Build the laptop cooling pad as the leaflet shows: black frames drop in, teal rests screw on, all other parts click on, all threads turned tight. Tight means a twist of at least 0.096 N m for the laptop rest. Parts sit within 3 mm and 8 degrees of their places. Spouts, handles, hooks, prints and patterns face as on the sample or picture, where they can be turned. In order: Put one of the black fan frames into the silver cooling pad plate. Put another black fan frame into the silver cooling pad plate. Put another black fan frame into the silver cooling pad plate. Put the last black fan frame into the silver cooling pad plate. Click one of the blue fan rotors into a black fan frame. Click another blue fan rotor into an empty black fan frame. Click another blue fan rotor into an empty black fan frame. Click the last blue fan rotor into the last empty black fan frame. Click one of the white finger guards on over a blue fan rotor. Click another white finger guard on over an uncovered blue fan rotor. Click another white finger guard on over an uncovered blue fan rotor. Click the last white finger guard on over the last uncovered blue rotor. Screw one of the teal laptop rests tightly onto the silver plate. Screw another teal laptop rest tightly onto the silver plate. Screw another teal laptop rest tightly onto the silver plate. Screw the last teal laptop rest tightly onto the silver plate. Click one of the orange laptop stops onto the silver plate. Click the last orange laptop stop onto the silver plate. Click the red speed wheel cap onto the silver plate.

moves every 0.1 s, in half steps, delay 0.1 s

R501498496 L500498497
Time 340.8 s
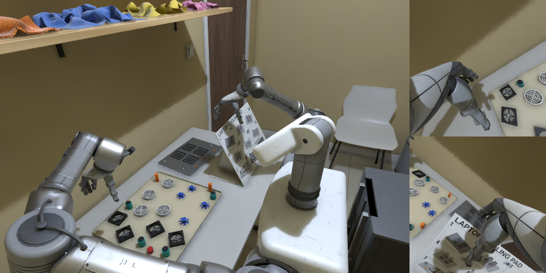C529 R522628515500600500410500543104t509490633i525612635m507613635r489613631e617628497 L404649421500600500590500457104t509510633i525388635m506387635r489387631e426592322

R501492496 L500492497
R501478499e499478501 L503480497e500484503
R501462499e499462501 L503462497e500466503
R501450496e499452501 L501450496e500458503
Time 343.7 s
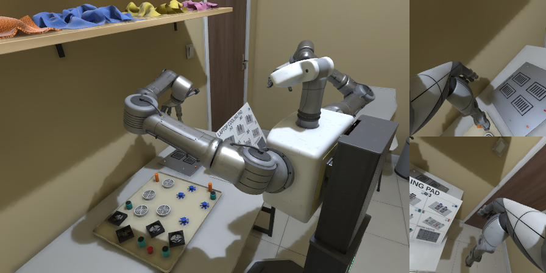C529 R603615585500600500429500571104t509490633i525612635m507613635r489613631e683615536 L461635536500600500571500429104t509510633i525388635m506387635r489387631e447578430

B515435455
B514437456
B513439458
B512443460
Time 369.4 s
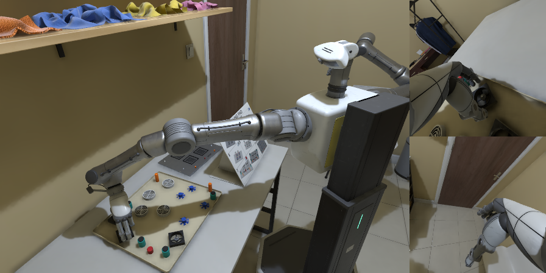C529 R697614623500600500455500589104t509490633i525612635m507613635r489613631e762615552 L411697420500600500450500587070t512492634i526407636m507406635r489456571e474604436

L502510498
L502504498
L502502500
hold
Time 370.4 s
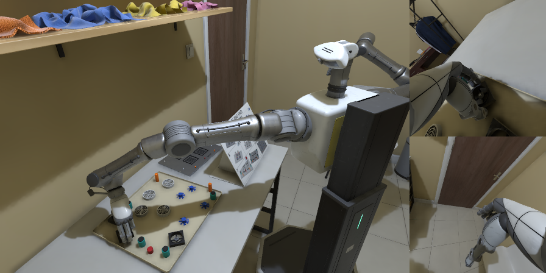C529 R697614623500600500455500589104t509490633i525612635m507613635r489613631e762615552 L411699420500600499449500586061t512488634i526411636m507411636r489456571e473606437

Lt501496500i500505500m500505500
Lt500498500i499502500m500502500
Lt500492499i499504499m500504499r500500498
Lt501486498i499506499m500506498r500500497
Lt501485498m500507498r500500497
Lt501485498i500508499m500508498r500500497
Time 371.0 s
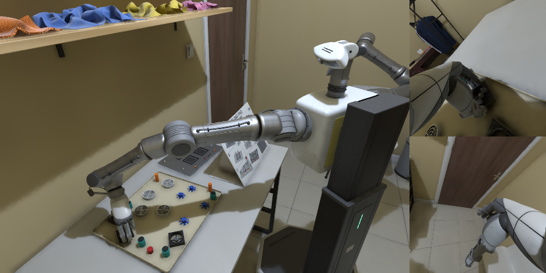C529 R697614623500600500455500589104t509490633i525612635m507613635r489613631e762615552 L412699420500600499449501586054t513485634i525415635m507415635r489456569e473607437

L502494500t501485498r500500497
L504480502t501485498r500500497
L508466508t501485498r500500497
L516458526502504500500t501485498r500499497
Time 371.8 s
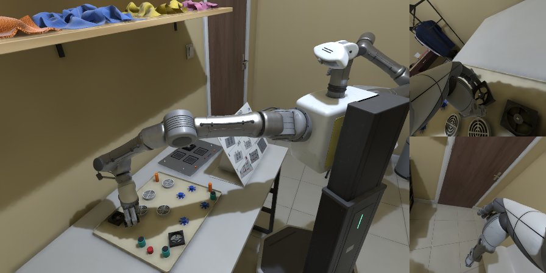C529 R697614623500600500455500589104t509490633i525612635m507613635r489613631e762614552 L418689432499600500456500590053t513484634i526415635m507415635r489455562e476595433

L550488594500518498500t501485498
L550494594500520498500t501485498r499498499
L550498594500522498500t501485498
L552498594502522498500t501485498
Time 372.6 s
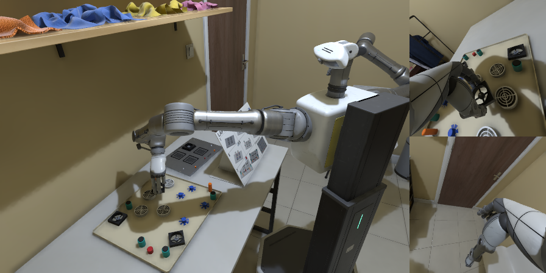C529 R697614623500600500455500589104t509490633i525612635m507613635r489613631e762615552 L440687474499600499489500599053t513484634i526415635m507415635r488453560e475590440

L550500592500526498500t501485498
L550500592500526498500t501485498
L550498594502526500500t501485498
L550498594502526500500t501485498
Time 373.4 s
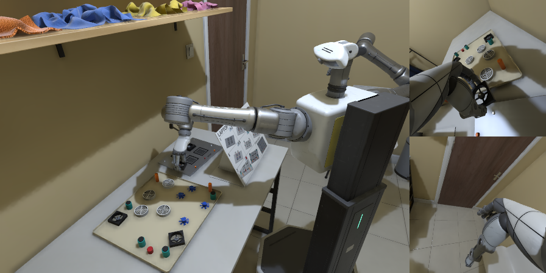C529 R697614623500600500455500589104t509490633i525612635m507613635r489613631e762615552 L462687516500600499527501596053t513484634i526415635m507415635r488453560e472593467

L550496592502524500500t501485498
L550498594502522500500t501485498
L548502592500520500500t501485498
L548504594500520500500t501485498
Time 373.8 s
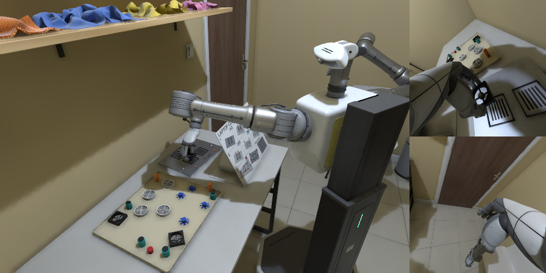C529 R697614623500600500455500589104t509490633i525612635m507613635r489613631e761615552 L472687537500600500544500590053t513484634i526415635m507415635r488453560e474595485

L548506590502518500500t501485498
L544510580502516500500t501485498
L538512568502512500500t501485498
L528516552502508500500t501485498
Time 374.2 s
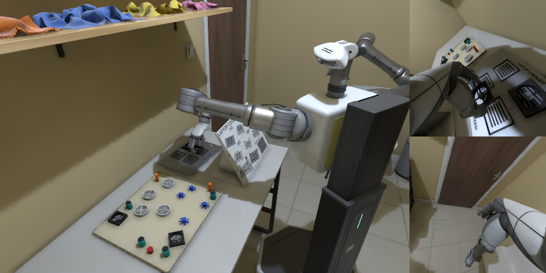C529 R697614623500600500455500589104t509490633i525612635m507613635r489613631e762615552 L482689556500600499555501583053t513484634i526415635m507415635r488453560e480599503

L518520534t501485498
L510520518502502500500t501485498
L504516506t501485498
L500508500t501485498
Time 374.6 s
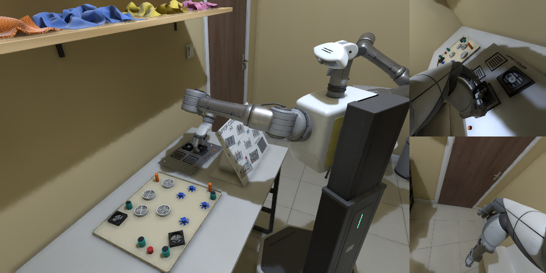C529 R697614623500600500455500589104t509490633i525612635m507613635r489613631e762615552 L486693563500600500558500582053t513484634i526415635m507415635r488453560e484603512

L498504496t501485498
Lt501485498
Lt501485498
L500498498t501485498
Lt501485498
Lt501485498
Lt501485498
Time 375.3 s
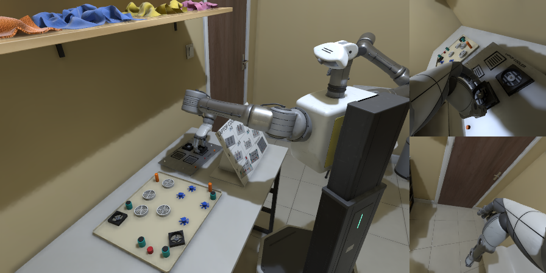C529 R697614623500600500455500589104t509490633i525612635m507613635r489613631e762615551 L486694564500600500558500582053t513484634i526415635m507415635r488453560e484603512

L498500496t501485498
L496500496t501485498
Lt501485498
Lt501485498
Lt501485498
Lt501485498
Lt501485498
Lt501485498
Lt501485498
Lt501485498
Lt501485498
Lt501485498
L500502498t501485498
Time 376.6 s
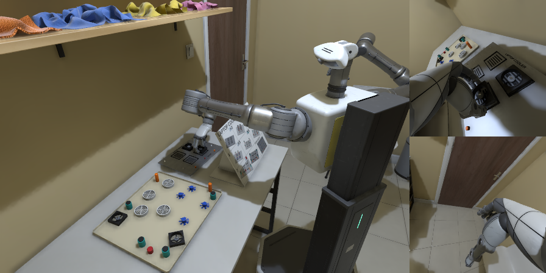C529 R697614623500600500455500589104t509490633i525612635m507613635r489613631e762615552 L486695563500600500558500582053t513484634i526415635m507415635r488453560e484603512

L500504498t501485498
L500506498t501485498
L500508498t501485498
L500508498t501485498
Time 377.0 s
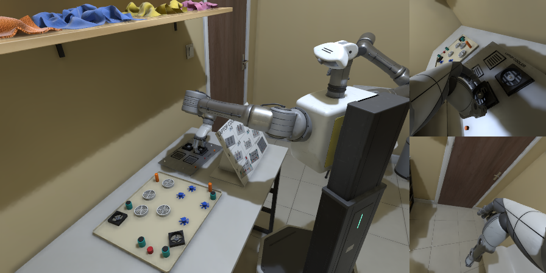C529 R697614623500600500455500589104t509490633i525612635m507613635r489613631e762615552 L486696563500600500558500582053t513484634i526415635m507415635r488453560e484604512

L500504498t501485498
L500502498t501485498
L500502496500500500500t501485498
Lt501485498
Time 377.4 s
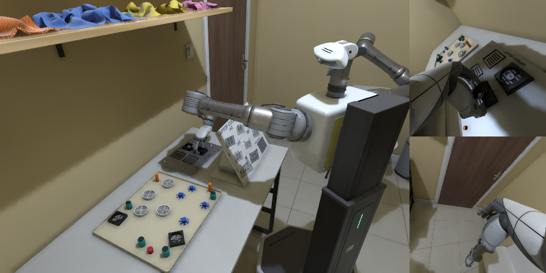C529 R697614623500600500455500589104t509490633i525612635m507613635r489613631e762615552 L486697563500600500558500582053t513484634i526415635m507415635r488453560e484605513

L500500498t501485498
Lt501485498m499508499
Lt501485498
Lt501485498
Lt501485498
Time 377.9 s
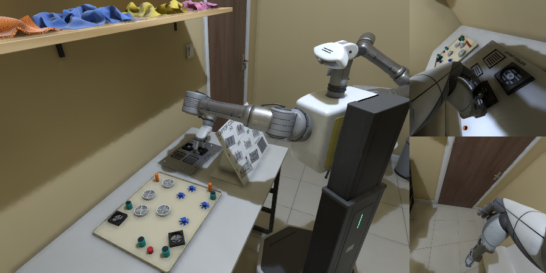C529 R697614623500600500455500589104t509490633i525612635m507613635r489613631e762615552 L486697563500600500557500582053t513484634i526415635m507415635r488453560e485605513

Lt500492499i500504500m500504499
Lt500499500i500501500m500501500
Lt500501500i500499500m500499500
hold
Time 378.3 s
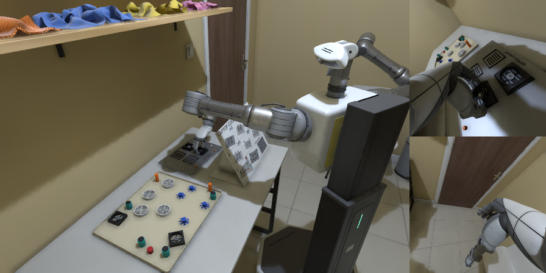C529 R697614623500600500455500589104t509490633i525612635m507613635r489613631e762615552 L486697563500600500558500582055t513486634i526415635m507415635r488453560e485605513

Lt500501500i500499500m500499500
Li500499500m500499500
L498492498500498500500t499504500i500495500m500495500
L498476496t499506500i500493500m500492500r500502505
L490462490t499504500r501503507
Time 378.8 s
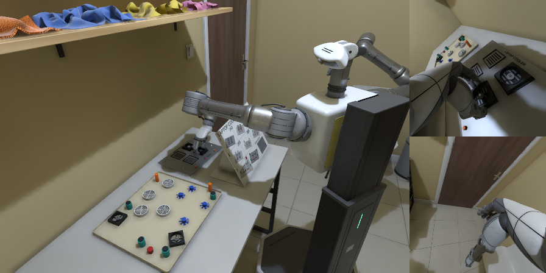C529 R697614623500600500455500589104t509490633i525612635m507613635r489613631e762615552 L486697563500600500557500582059t512488634i526412635m507412635r488453560e485605513

L470458476m500497500r501503507
L448462462r500501506
L430470448r500500504
L420478438r500500503
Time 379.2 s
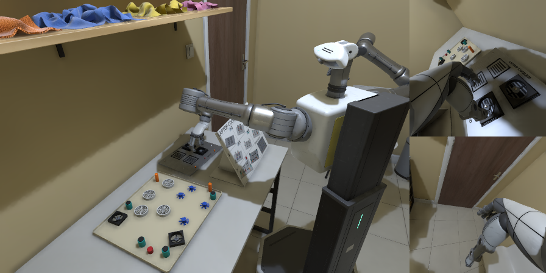C529 R697614623500600500455500589104t509490633i525612635m507613635r489613631e762615552 L480689559500600500557500582069t512492634i526407635m507406635r489456568e481599506

L418484432e476478434
L422488430e480480436
L424492428e482486434
L428496422e484490434
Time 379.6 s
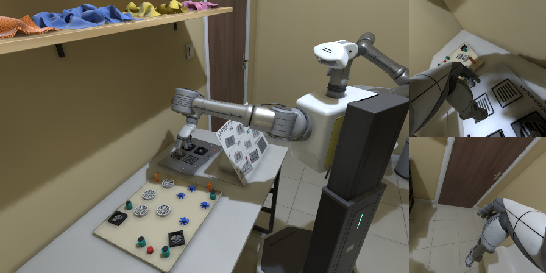C529 R697614623500600500455500589104t509490633i525612635m507613635r489613631e762615551 L462685545500600500557500582069t512492634i526407635m507406635r489456571e476594491

L430496420
L434498416
L440498414
L446498410
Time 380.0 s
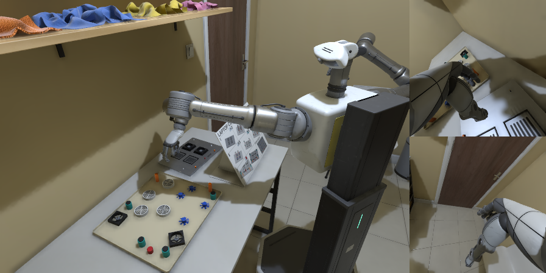C529 R697614623500600500455500589104t509490633i525612635m507613635r489613631e762615551 L447685528500600500557500582069t512492634i526407635m507406635r489456571e473592476

L452498406
L458498404
L466498400
L474498396
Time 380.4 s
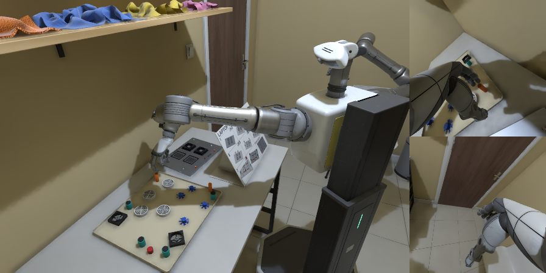C529 R697614623500600500455500589104t509490633i525612635m507613635r489613631e762615551 L436685508500600500557500582069t512492634i526407635m507406635r489456571e472590459

L482498396500502500500
L492498396500506500500
L500498394500514500500
L508498394500520500500
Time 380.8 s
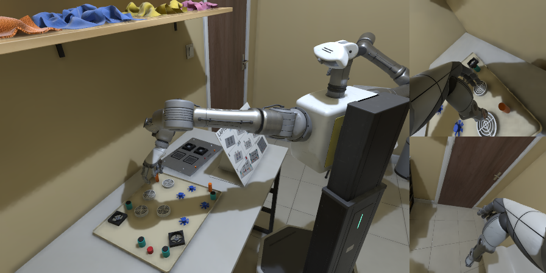C529 R697614623500600500455500589104t509490633i525612635m507613635r489613631e762615551 L431685485500600500559500581069t512492634i526407635m507406635r489456571e475587440

L516498396500524500500
L524498398500528500500
L530498398500528500500e560482404
L536498400500528500500e566484408
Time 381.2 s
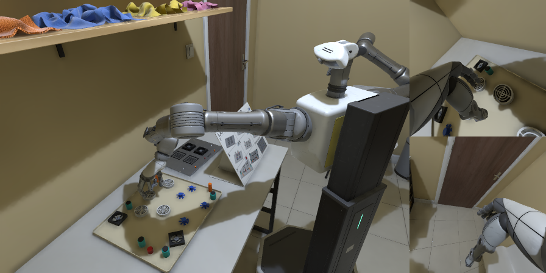C529 R697614623500600500455500589104t509490633i525612635m507613635r489613631e762615552 L434685463500600500573500569069t512492634i526407635m507406635r489456571e485582419

L542500404500528500500e572480414
L546502404500526500500e576480422
L550502406500524500500e580482428
L554504408500524500500e582478438
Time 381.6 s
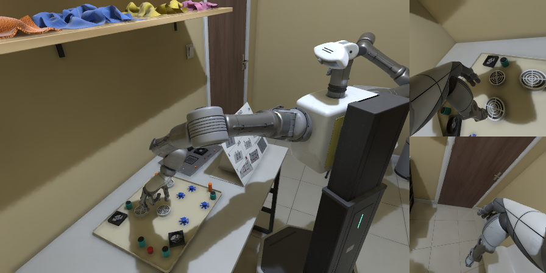C529 R697614623500600500455500589104t509490633i525612635m507613635r489613631e761614552 L443685441500600500585500552069t512492634i526407635m507406635r489456571e501578399

L556508412500522500500e570462462
L556512418500516500500e548452488
L550516430500512500500e528454504
L542520444500510500500e516470506
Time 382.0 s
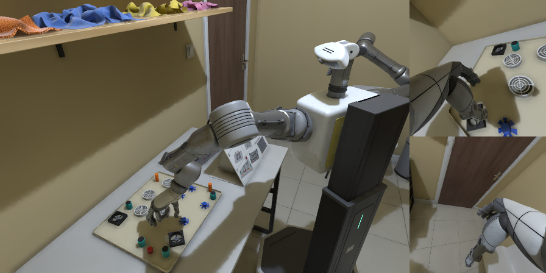C529 R697614623500600500455500589104t509490633i525612635m507613635r489613631e762614552 L455687422500600500593500537069t512492634i526407635m507406635r489456571e516570391

L532522458
L520522472
L510520486500500500500
L504514496
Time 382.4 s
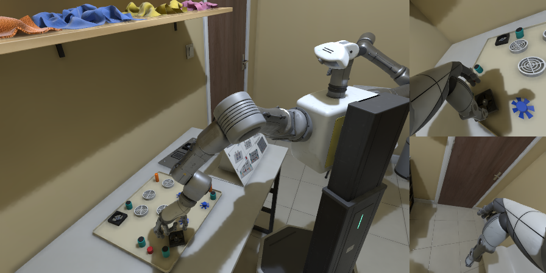C529 R697614623500600500455500589104t509490633i525612635m507613635r489613631e761614552 L462692413499600500594501533069t512492634i526407635m507406635r489456571e518567390

L500508498
hold
L500500500
hold
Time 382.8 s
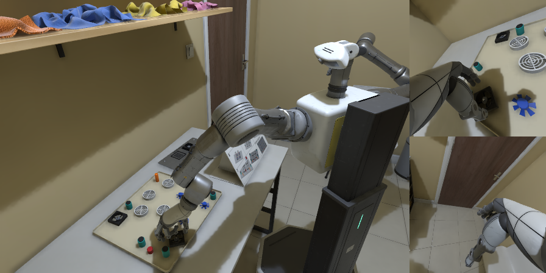C529 R697614623500600500455500589104t509490633i525612635m507613635r489613631e761614552 L462694412499600500594501533069t512492634i526407635m507406635r489456571e517569390

hold
hold
hold
L502500500
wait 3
L506508498500510500500
L510516498500520500500
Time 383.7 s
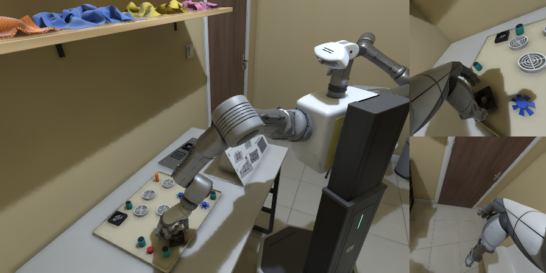C529 R697614623500600500455500589104t509490633i525612635m507613635r489613631e761614552 L462694412499600500594501533069t512492634i526407635m507406635r489456571e517569390

L510520498500518500500
L506518498500512500500
L502512498
L502508498
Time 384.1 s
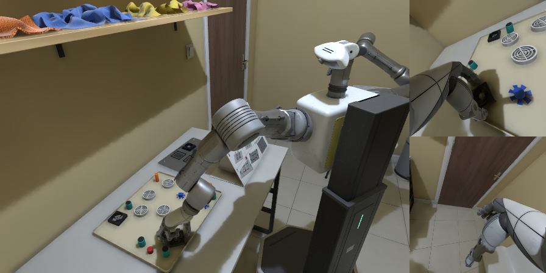C529 R697614623500600500455500589104t509490633i525612635m507613635r489613631e761614552 L464698412500600500598501521069t512492634i526407635m507406635r489456571e517571389

hold
L500502498
L500500498
hold
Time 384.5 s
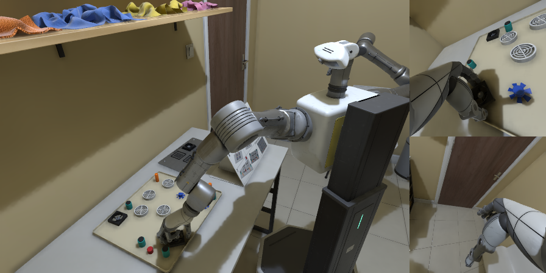C529 R697614623500600500455500589104t509490633i525612635m507613635r489613631e761614552 L464699412500600500598500521069t512492634i526407635m507406635r489456571e516572389

hold
Lt500498500i499502500m500502500
Lt501495500i499506500m500505500
Lt501491500i500509500m500509500
Lt502490500i500505500m500506500
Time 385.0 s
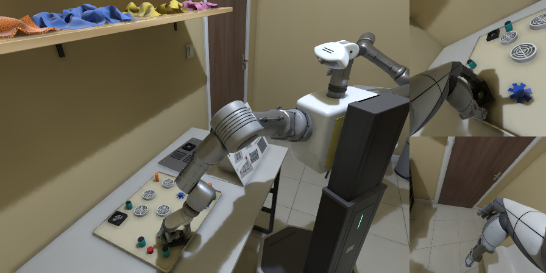C529 R697614623500600500455500589104t509490633i525612635m507613635r489613631e761614552 L464699412500600500598500521063t512489634i525410635m507409635r489456571e516572389

Lt501496500i500505500m500505500
Lt500499500i500501500m500501500
Lt500494500i500504500m500504499r500500499
Lt501487499i499506500m500506499r500500497
Lt501485498i499507499m500507498
Lt501485498i499508499m500508498r500500497
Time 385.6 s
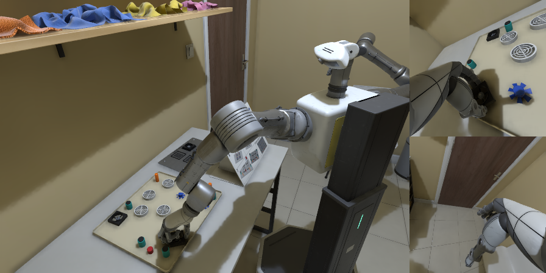C529 R697614623500600500455500589104t509490633i525612635m507613635r489613631e761614552 L464699412500600500598500521054t513485634i526415636m507414635r489456570e516572389

L500496500t501485498i500509499r500500497
L500484502t501485498r500500497
L500470508t501485498r500500497
L500460528500502500500t501485498i499508499m499508499r500499497
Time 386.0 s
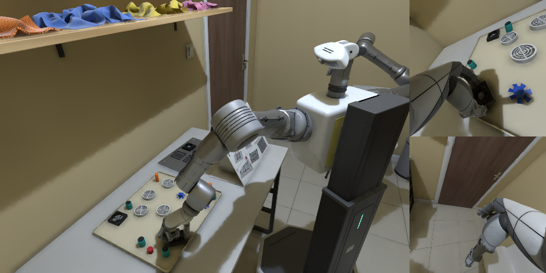C529 R697614623500600500455500589104t509490633i525612635m507613635r489613631e761614552 L464698412500600500598500521053t513484634i526415635m507415635r489456566e517571389

L498458550500506500500t501485498r500499497
L494466574500510500500t501485498r500499497e492488514
L492474592502512500500t501485498r500499498e480500514
L492484600502514500500t501485498e466508520
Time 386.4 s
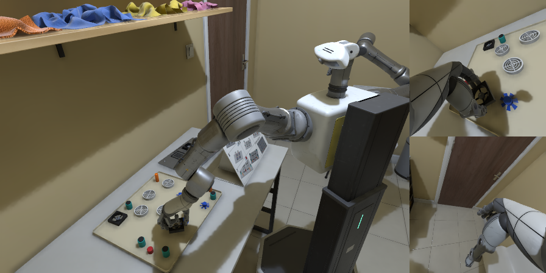C529 R697614623500600500455500589104t509490633i525612635m507613635r489613631e761614552 L463690423499600499599501517053t513484634i526415635m507415635r489455562e517566392

L492490602500516500500t501485498r500498499e456514524
L492494602500518500500t501485498e452520528
L492496602502518500500t501485498e450524530
L492500602502518500500t501485498e448526534
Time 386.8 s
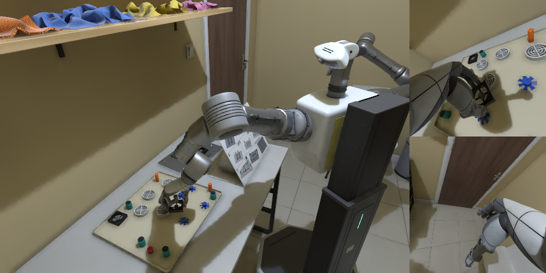C529 R697614623500600500455500589104t509490633i525612635m507613635r489613631e761614552 L461687445500600499600500505053t513484634i526415635m507415635r489453560e508569397

L492500602500518500500t501485498e446526538
L492500600500520500500t501485498
L492498600502520500500t501485498
L494498600502520500500t500485498
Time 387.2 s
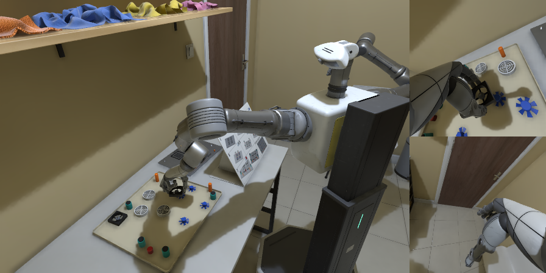C529 R697614623500600500455500589104t509490633i525612635m507613635r489613631e761614552 L460687468500600499600500491053t513484634i526415635m507415635r489453560e497575406

L494498600502520500500t500485498
L492498602502520500500t500485498
L492498602502520500500t500485498
L492498600500520502500t500485498
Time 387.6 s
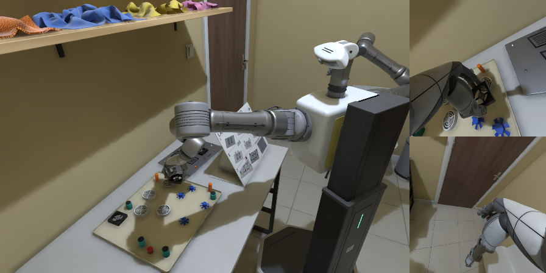C529 R697614623500600500455500589104t509490633i525612635m507613635r489613631e761614552 L458687491500600500597500476053t513484634i526415635m507415635r489453560e486580418

L492498600500520502500t500485498
L494498602502518500500t500485498
L492498600502518500500t500485498e470522572
L492498600502518500500t500485498
